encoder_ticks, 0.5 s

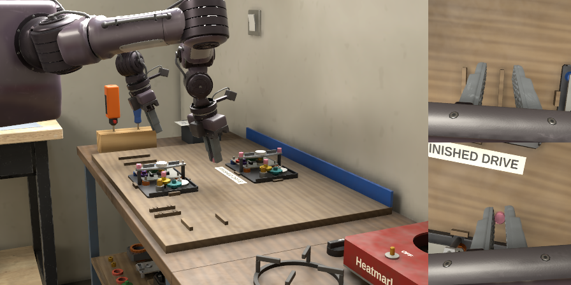R joints 107 54 -118 113 -66 -10 -28, 490 -243 94, 26 -2 -97, -9 -100 0, 12. L joints 100 29 -105 105 -66 -10 -37, 518 50 125, 32 -13 -94, -36 -93 0, 30. Torso joints 727. Base. Camera -500 -1308 487, 66 71 -24, 73 -68 -1
3266,2665,702,3338,1300,1933,1726,12,3190,2378,853,3240,1298,1931,1632,30,727,0,0,2048

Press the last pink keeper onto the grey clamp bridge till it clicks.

3262,2551,754,3448,1236,1919,1954,0,3191,2377,853,3240,1297,1931,1633,30,726,0,0,2048
